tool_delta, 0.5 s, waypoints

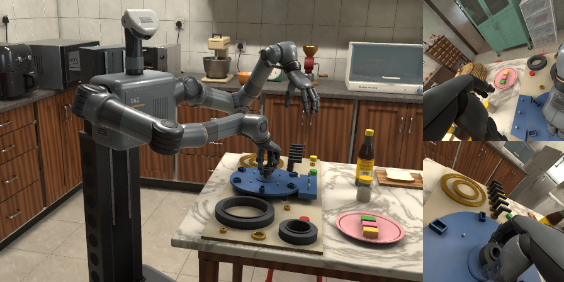R 218 588 1568, 0 100 0, 68 0 73, 34, tips 16 20 123, 26 71 124, 6 71 125, -13 42 57. L 327 359 1608, 0 100 0, -56 0 83, 96, tips 17 13 122, 29 -106 123, 6 -107 125, -18 -107 121. Base. Camera 681, 1 29 96, 100 -2 0

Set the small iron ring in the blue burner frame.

R500500507500500500485t504537487i498481495m500481493r500500500 L500500500 B500500500
